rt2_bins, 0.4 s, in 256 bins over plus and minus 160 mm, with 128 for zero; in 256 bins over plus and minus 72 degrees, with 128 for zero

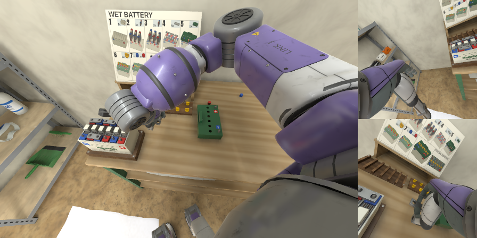R 407 -80 976, 0 0 -100, 72 -70 0, 6, tips 18 32 106, 18 61 108, 7 45 63, -10 43 56. L 331 398 1095, 0 0 -100, -100 0 0, 96, tips 15 12 123, 21 -106 124, 4 -106 125, -13 -107 122. Base. Head -27 53. Camera 122 -34 1370, 53 -28 -80, -46 -89 0

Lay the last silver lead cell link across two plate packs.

0 133 201 142 128 128 138 255 128 128 128 128 128 128 128 128 128 128 128 128 128 128 128 128 128 128 0 128 128 128 128 128 128 128 128 128 128 128 128 128 128 128 128 128
